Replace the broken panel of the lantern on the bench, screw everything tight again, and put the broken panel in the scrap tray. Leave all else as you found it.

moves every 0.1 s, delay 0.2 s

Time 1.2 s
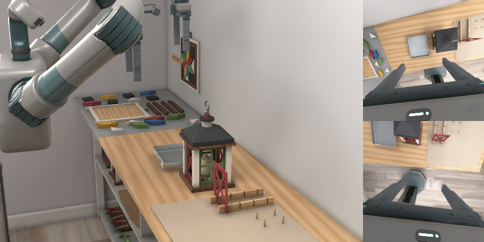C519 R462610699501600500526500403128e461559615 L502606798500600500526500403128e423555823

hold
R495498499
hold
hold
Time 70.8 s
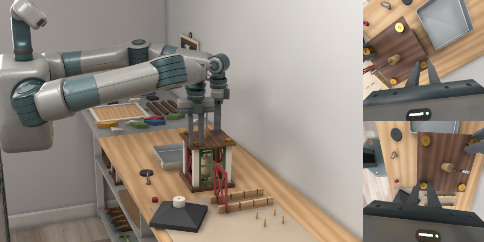C519 R514684735500600500596500529023e491597655 L537684774499600500500500600023e458613807

R499499500500428500500 L499499500500429500500
R499499500500428500500 L499499500501428500500e501498493
R499499500500429500500 L499499500501428500500
R498499500500428500500 L499499500501428500500
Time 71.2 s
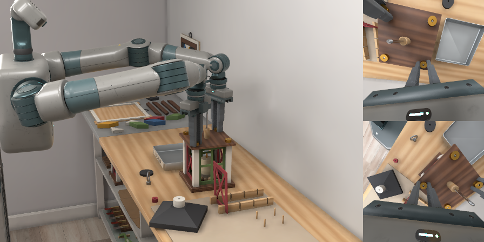C519 R514684735500600500546500589022e492601654 L537684774500600500428500569023e458611807

R498499499500428500500 L498499500501428500500e502498493
R498499499500428500500 L498499500501429500500
R498499499500428500500e501507501 L498499500501428500500
R499499499500428500500 L498499500501428500500e502498492
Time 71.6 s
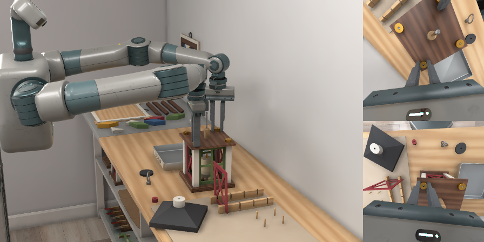C519 R514684735500600500465500594022e492604653 L537684774500600500400500494023e458610807

R499499499500429500500 L498499500501428500500
R499499499500429500500 L498499500500429500500e503497492
R499499499500429500500 L498499500500429500500
R499499499500428500500 L498499500500428500500
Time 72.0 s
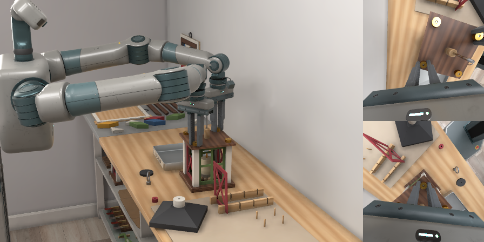C519 R514684735500600500407500538022e493606653 L537684774500600500437500422023e457608806

R499499499499428500500 L498499500500428500500e503498492
R499499499499428500500 L498499500500428500500
R499499499499428500500 L498499500500428500500
R499499499499428500500 L498499500500428500500e504498491
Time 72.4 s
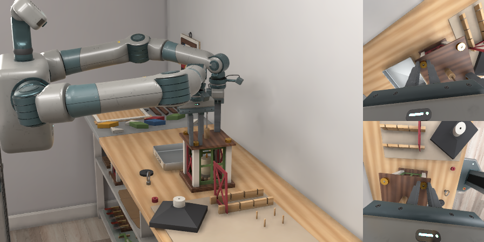C519 R514684735500600500410500457022e493609652 L537684774500600500515500401023e457606806

R499499499499428500500 L498499500500428500500
R499499499499429500500 L498499500500429500500e503495490
R499499499499429500500 L498499500500429500500
R499499499499428500500e501505504 L498499500500428500500
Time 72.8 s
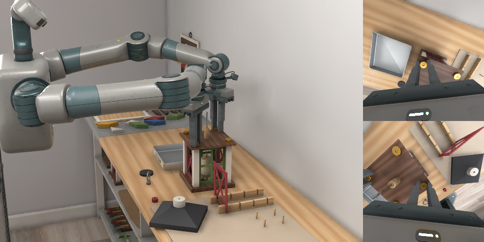C519 R514684735500600500470500404022e493611652 L537684774500600500583500444023e457603805

R499499499499428500500 L498499500500428500500
R499499499499428500500 L498499500500428500500
R499499499499428500500 L498499500500428500500e503498489
R499499500499432500500e500502504 L498499500500432500500
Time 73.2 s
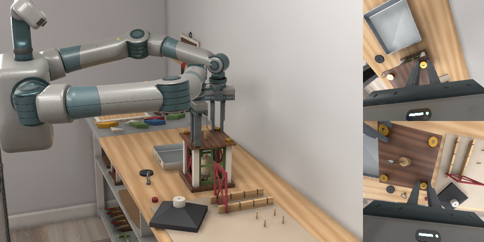C519 R514684735500600500550500414022e494613652 L537684774500600500597500523023e457601803

R499499500499451500500 L499499500500451500500
hold
L499499500500491500500
hold
